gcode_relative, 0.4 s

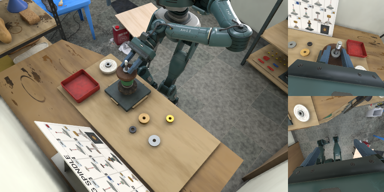R 368 -194 261, 0 0 -100, 0 -100 0, 110. L 561 166 187, 86 -9 -50, -10 -99 0, 34. Base. Camera 975 597 857, -44 -35 -83, -66 75 3

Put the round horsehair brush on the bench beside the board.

T2 G91 G1 X0.1 Y-0.1 Z2.0 A0.0 B0.0 C0.0 S21.3
